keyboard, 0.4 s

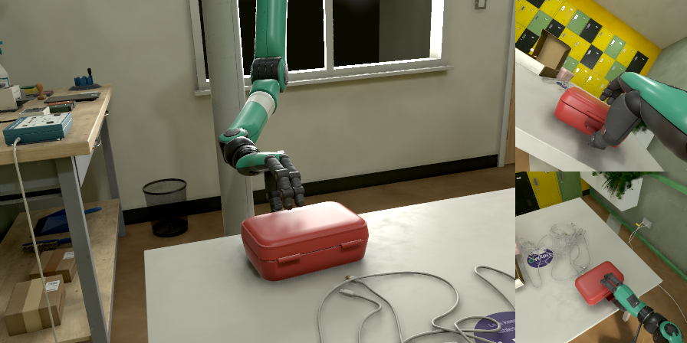R 34 355 853, 24 71 -67, 24 -71 -67, 87, tips 21 4 153, 30 111 155, 6 111 154. Camera 420, -2 30 95, 100 7 0

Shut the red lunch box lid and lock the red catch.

> d2 r18 s7
